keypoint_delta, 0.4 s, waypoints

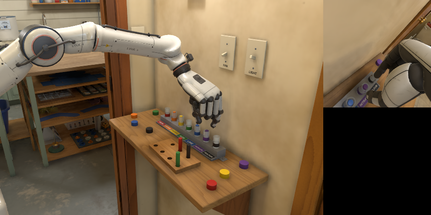R 158 409 893, 7 100 5, 79 -2 -61, 21, tips 21 37 177, 21 95 178, 9 63 98, -14 57 90, -31 57 80. Camera 528, 0 37 93, 100 1 0

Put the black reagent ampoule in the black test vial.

R448489436499498511506499506t500499500i500501500m499500505r500500504l500500503
